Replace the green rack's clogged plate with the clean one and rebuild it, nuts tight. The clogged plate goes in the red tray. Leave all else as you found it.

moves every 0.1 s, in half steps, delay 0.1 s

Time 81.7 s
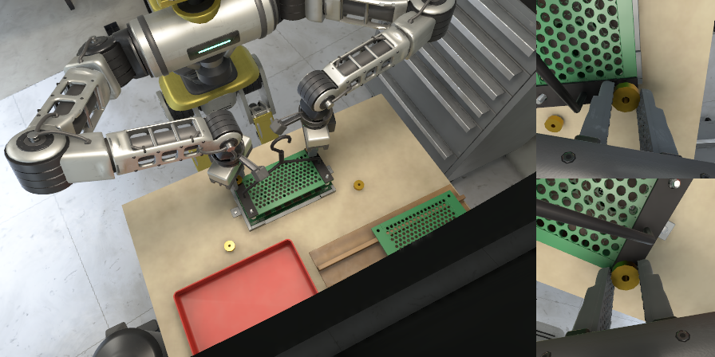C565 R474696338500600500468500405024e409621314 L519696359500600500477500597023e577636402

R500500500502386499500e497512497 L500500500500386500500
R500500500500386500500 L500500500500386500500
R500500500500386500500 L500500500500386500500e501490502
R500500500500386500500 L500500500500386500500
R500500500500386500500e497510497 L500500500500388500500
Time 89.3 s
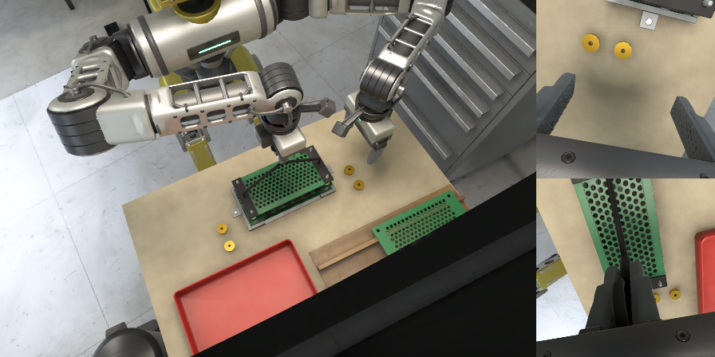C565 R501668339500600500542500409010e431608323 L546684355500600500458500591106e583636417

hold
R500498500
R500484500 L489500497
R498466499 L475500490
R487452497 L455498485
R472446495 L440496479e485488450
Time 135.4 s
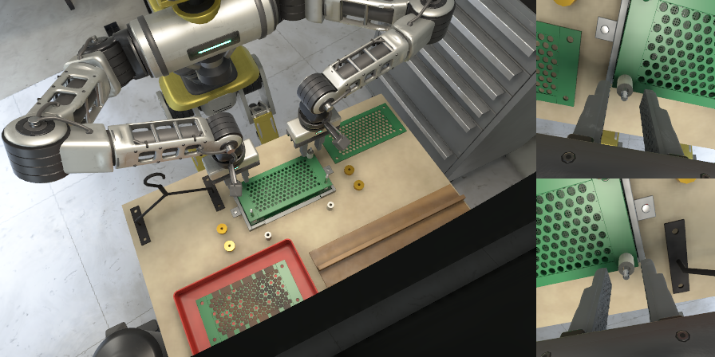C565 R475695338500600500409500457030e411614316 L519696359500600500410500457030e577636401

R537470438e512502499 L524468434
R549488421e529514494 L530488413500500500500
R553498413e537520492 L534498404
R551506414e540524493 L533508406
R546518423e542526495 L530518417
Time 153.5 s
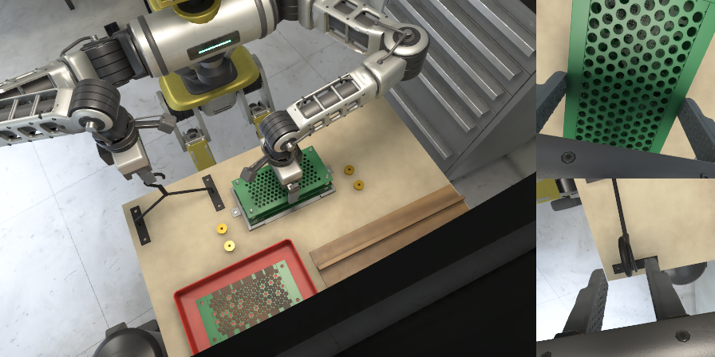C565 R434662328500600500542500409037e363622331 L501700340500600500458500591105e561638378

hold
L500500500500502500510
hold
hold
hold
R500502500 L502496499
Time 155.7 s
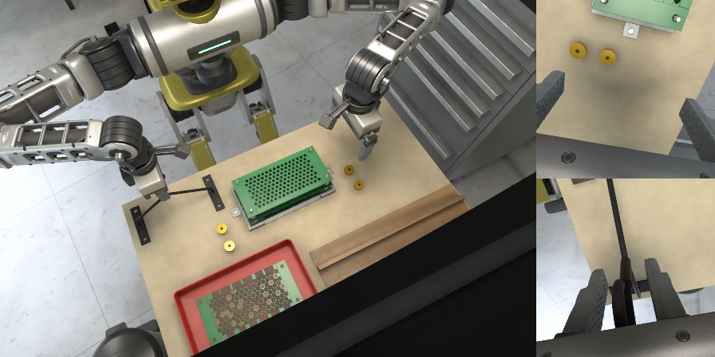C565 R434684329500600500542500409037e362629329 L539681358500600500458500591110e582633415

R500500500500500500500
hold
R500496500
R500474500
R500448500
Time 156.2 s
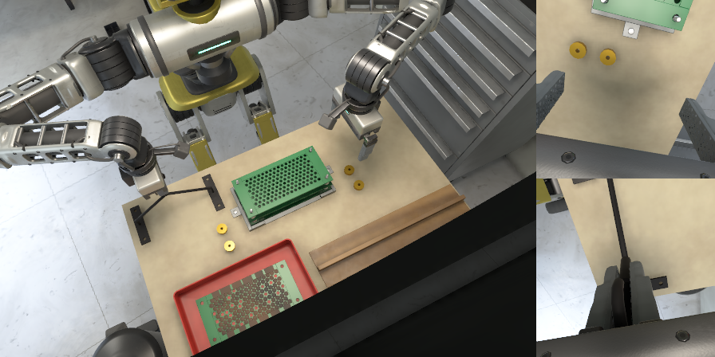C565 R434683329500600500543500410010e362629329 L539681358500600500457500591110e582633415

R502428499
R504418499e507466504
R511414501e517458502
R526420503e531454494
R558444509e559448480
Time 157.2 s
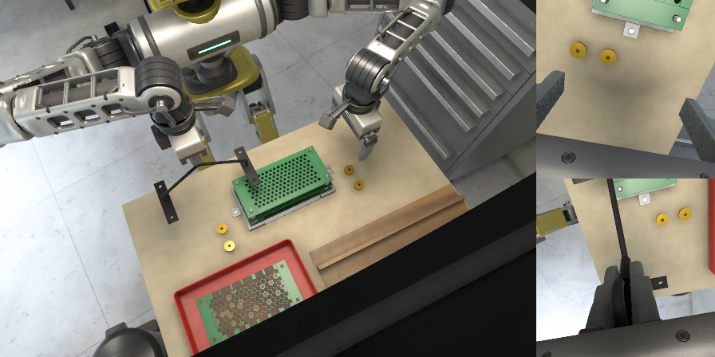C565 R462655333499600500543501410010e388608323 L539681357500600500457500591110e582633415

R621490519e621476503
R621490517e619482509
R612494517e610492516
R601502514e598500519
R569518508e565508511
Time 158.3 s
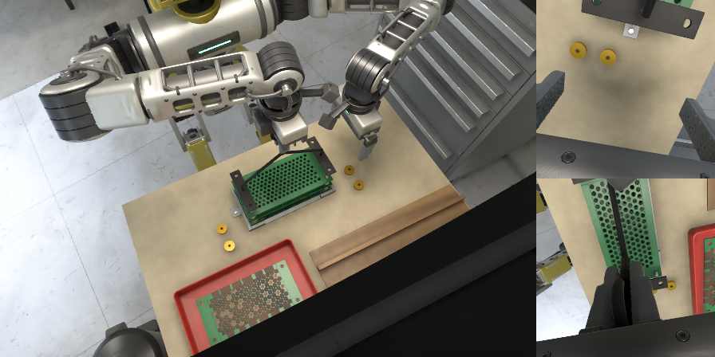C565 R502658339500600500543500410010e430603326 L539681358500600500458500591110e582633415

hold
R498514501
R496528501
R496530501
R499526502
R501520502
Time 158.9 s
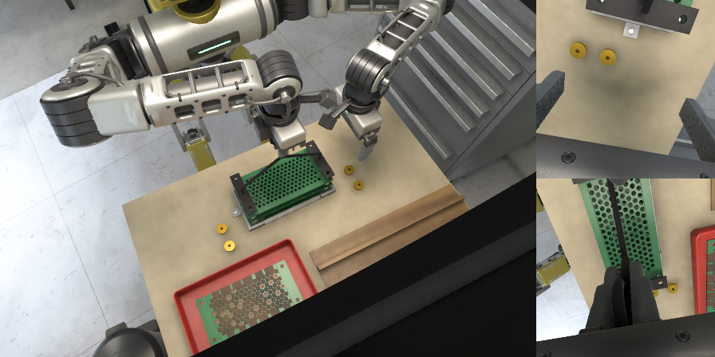C565 R501662339500600500543500410010e430605324 L539681358500600500458500591110e582633415

R500514500
R500508500
hold
hold
hold
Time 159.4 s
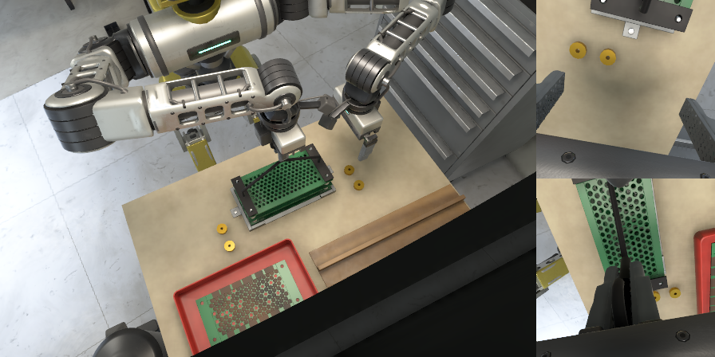C565 R501666339500600500543500410010e431607323 L539681358500600500457500591110e582633415

R500502500 L503506495500500500460
R500506500 L508514490500500500460
R500510500 L512524482500500500460
R500508500 L514530475
R500504500 L517538471
L520544468500500500460
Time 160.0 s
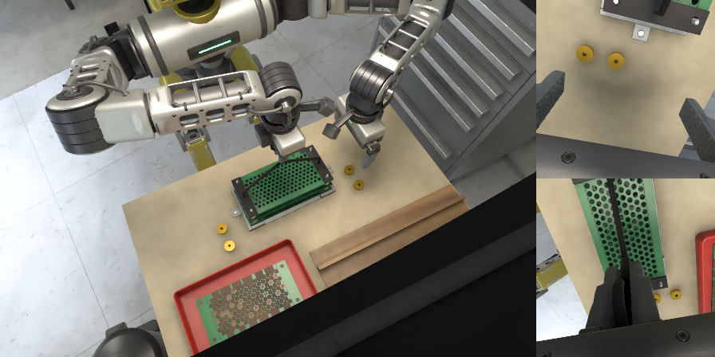C565 R501668339500600500543500410010e431608323 L542685354500600500458500591108e582635413

L522544465498500501460e495512481
L522544465498500499466e495508483
Re501494504 L518540468
L516534473
L513524480
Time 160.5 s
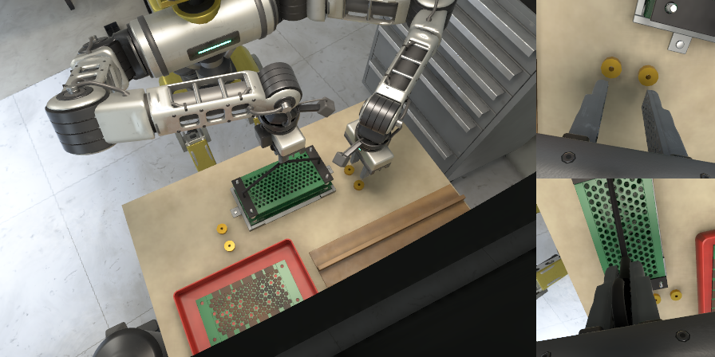C565 R501668339500600500543500410010e431607323 L547697345500600500458500591034e580639408

L509516487
L503508495
hold
hold
hold
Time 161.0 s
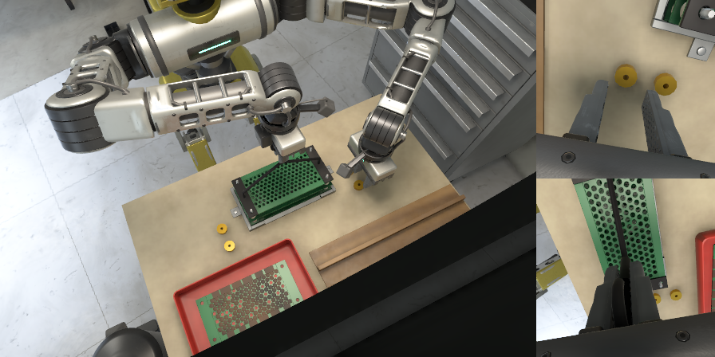C565 R501668339500600500543500410010e431607323 L549701342500600500458500591034e580641407

R500500500500502500524
hold
hold
hold
R500498500
R500478500
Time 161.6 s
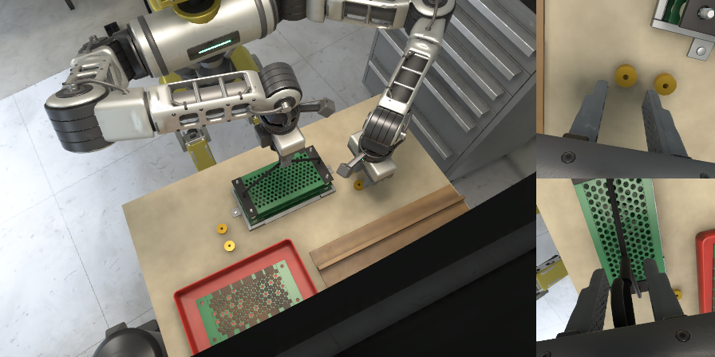C565 R501668339500600500542500409034e431607323 L549701342500600500458500591034e580641407

R500454500
R498434501
R500424500e497470519
R501420502e500466525
R501418502e502470524
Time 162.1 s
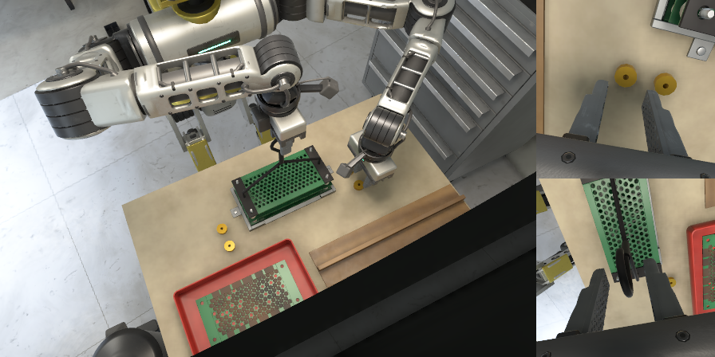C565 R501652339500600500542500409034e430602326 L549701342500600500458500591034e580641407

R497420497e501476520
R491432490e496480516
R477488475
R464548458
R457584447 L499500498
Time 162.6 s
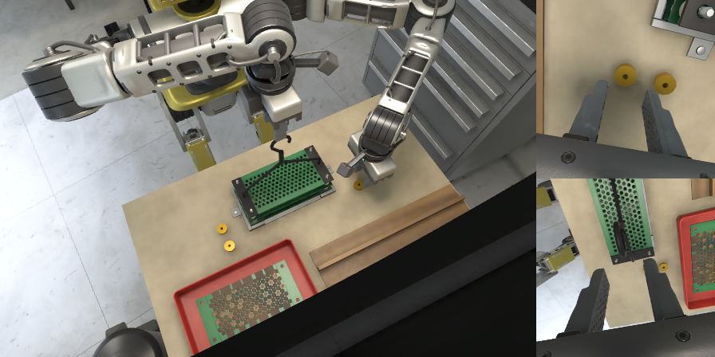C565 R498640336500600500542500409034e428597330 L549701342500600500458501591034e580641407

R455592450500498500500e450540462
R456594452e452538467
R456594452e454542469
R455596450e459546472
R455594450e458548476
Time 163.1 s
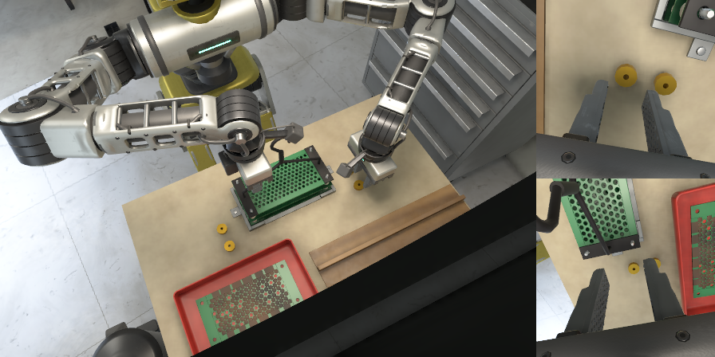C565 R485666322500600500543500410034e414608319 L549701342500600500458500591034e580640407

R458594451e461548479
R458594451e464548483
R455594450e463548485
R458588451e468544488
R467572461
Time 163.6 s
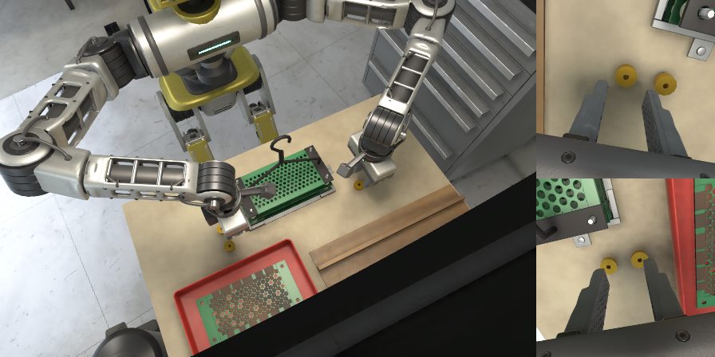C565 R473692308500600500543500410034e403622314 L549701342500600500458500591034e580641407

R476552473
R488526487
R497506495
R500500500
hold
R500502500 L500502500
R500514500 L500514500
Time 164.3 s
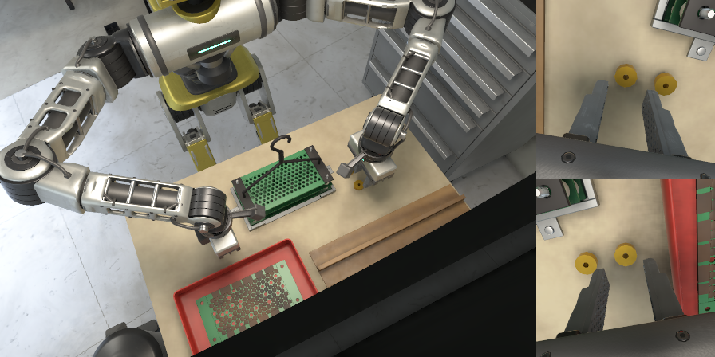C565 R469701303500600500543500410034e399628312 L549701342500600500458500591034e580640407

R500530500 L500530500
R500544500 L500544500
R500550500 L500550500
R500540500 L500542500
R500526500 L500526500
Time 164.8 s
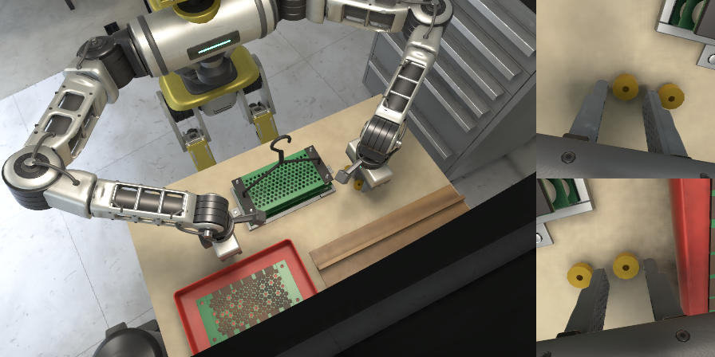C565 R469710303500600500543500410034e401633311 L549710342500600500458500591034e580644406

R500512500 L500512500
hold
L500500500501500502500
hold
hold
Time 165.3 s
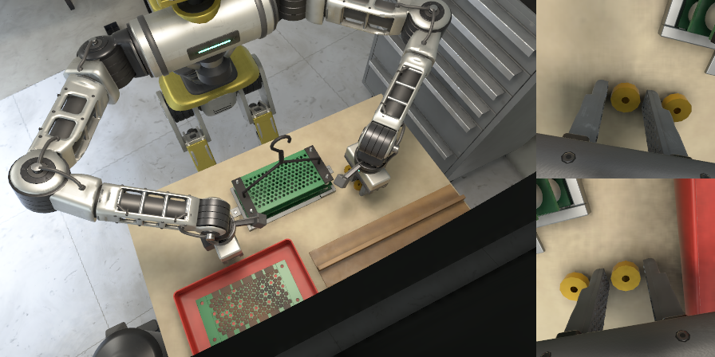C565 R469714303500600500543500410034e401634311 L549714342500600500458500591034e580646406

R500500500500500500466 L500500500500500500466
hold
hold
hold
R500498500500498500500e504492501 L500498500500498500500
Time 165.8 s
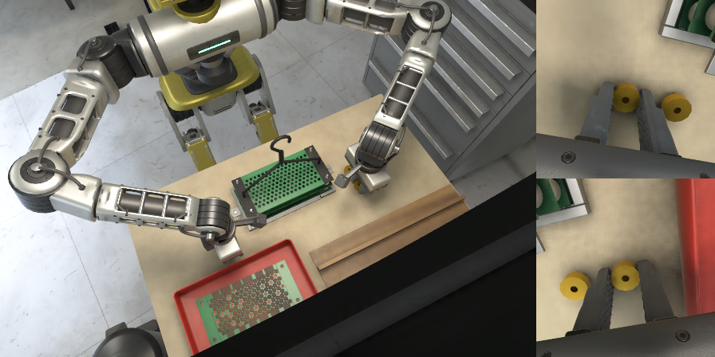C565 R469714303500600500543500410025e401634311 L549714342500600500458500591023e580646406

R500488500500482500500 L500490500500488500500
R500474500500462500500 L500478500500476500500
R500456500500436500500 L500462500500458500500
R502444499500414500500e491480505 L500450500500442500500
R505440505500402500500e497476505 L494442500500430500500
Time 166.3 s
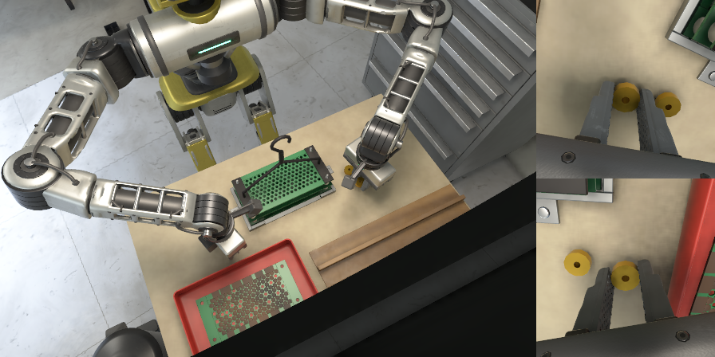C565 R469707303500600500573500431025e400632312 L549708341500600500437500577023e580645406

R512442513500400500500e501478504 L485440500502422499500e497468495
R518448522500398500500e511480503 L471442500502420499500
R525452531500398500500e517484502 L460448498500418500500
R530456535500400500500e521488501 L452452498500418500500
R533458537500400500500e527486501 L446454500500418500500
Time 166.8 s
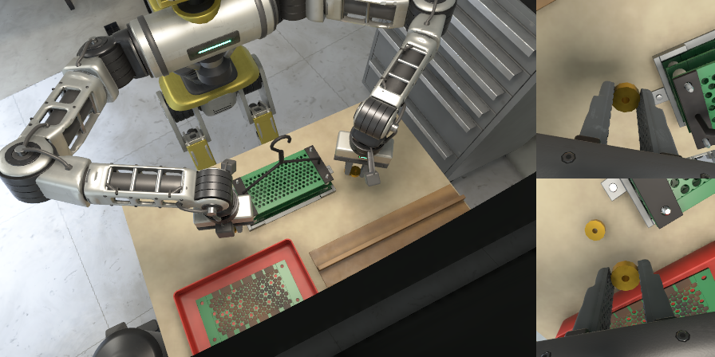C565 R474692309500600500598500520025e402626313 L542692341500600500401500514023e579637404

R533460539500398500500e532488502 L446456498500418500500
R533464539500398500500e532490502 L448462498501418502500
R527480532502400499500e525500500 L458484499501422502500
R521498523502406499500e520510497 L471504500500428500500
R512512513500428500500e512512497 L484512500500448500500
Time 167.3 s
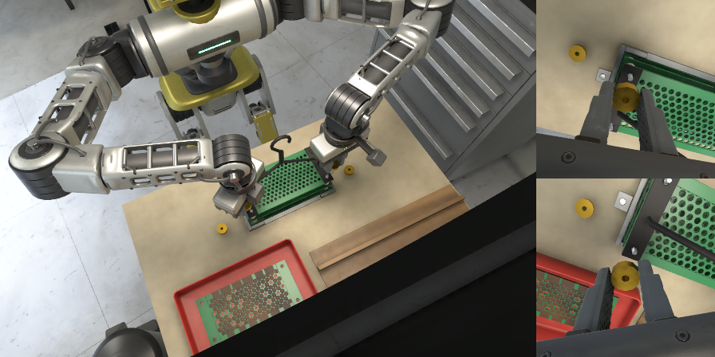C565 R482683318500600500541500591025e410624313 L529684341500600500418500442023e575631397

R505514505500454500500 L494510500498470501500
R501510504502476499500 L498508501498486501500
hold
hold
hold
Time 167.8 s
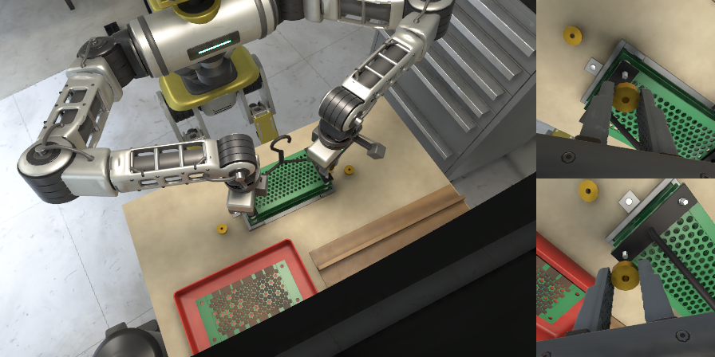C565 R483686320500600500511500599025e411626312 L527686341500600499432500427023e574631396

R500518500 L502518499
R500536500 L502534499
R502540499 L502538499
R500534500 L500532500
R500524500 L500526500
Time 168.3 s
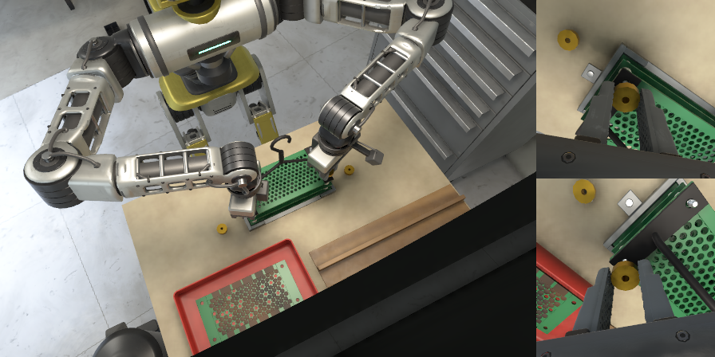C565 R483693320500600500511500599025e412629311 L528693341500600500432500427023e574634396

R500518500 L500518500
R500510500 L500510500
hold
R500502500500500500500
hold
R500502500500502500500 L500502500500502500500
R500502500500508500500 L500502500500508500500
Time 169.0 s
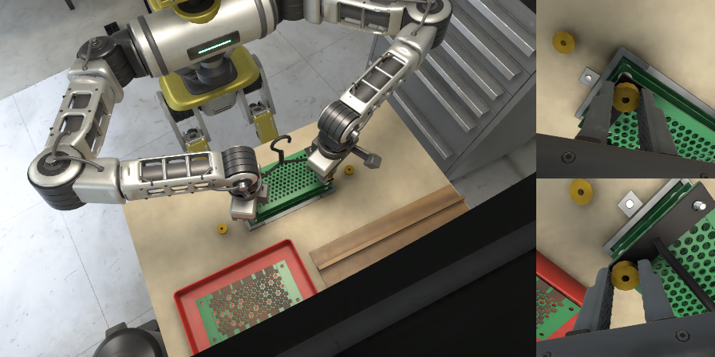C565 R483696320500600500511500599025e412632311 L528696341500600500432500427023e575636396

R500502500500524500500 L500502500500524500500
R500502500500562500500e501488502 L500502500500562500500e500498500
R500502500498598501500 L500502500500598500500
R500502500498614501500 L500502500500616500500
R500502500500618500500e503488503 L500502500500618500500
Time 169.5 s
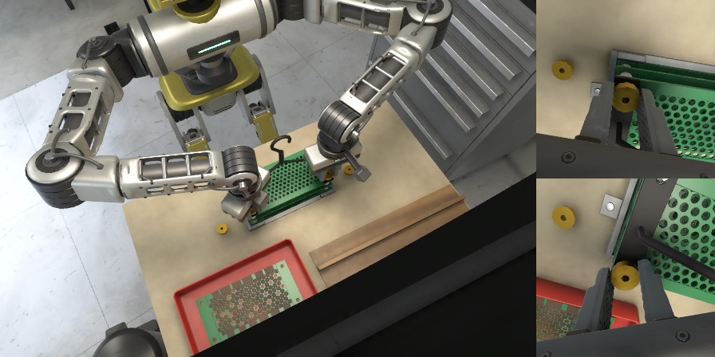C565 R483696320500600500562500579025e412630311 L528696341500600500404500474023e575636396

R500502500501618502500 L500502500500618500500e500502500
R500502500501618502500 L500502500499618498500
R500502500500618500500 L500502500499618498500
R500502500501618502500e505488503 L500502500500618500500e498504499
R500502500501618502500 L500502500500618500500
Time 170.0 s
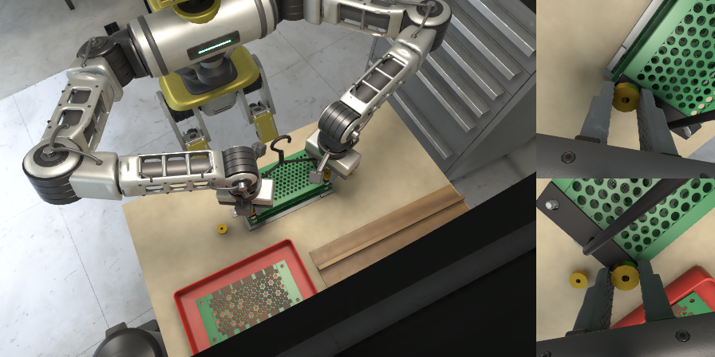C565 R483696320500600500598500479025e412627312 L528696341500600500434500575023e575638396

R500502500501618502500e505484505 L500502500499618498500
R500502500501618502500 L500502500499618498500
R500502500501618502500 L500502500500618500500e500502500
R500502500501618502500 L500502500500618500500
R502502499501618502500e508482506 L500502500500618500500
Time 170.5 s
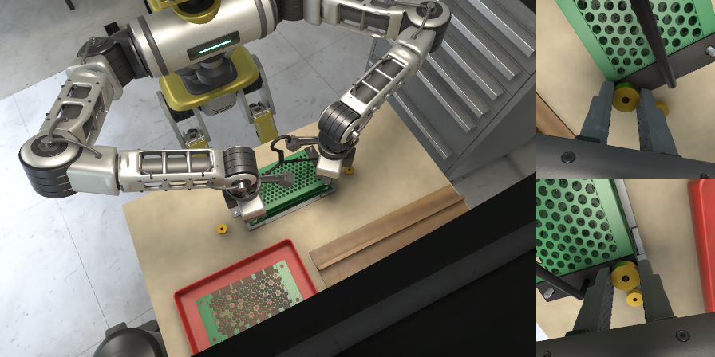C565 R483696320500600500524500403025e413623313 L528696341500600500539500592023e575638396

R502502499501618502500 L500502500500618500500
R502502499500618500500e506480507 L500502500500618500500e500500500
R502502499500618500500 L500502500500618500500
R502502499500618500500e506480509 L500502500500618500500
R502502499500618500500 L500502500500618500500
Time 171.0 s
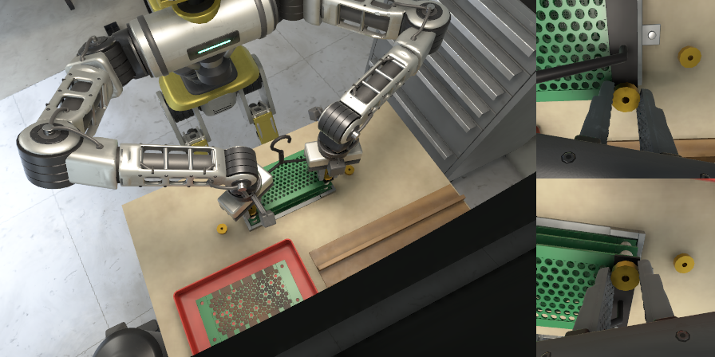C565 R483696320500600501423500436025e415618315 L528696341500600500600500506023e575639396

R502502499500610500500e506478509 L500502500500610500500e498500501
R501502498500568500500 L500502500500570500500
R501502498500524500500
L500502500500504500500
hold
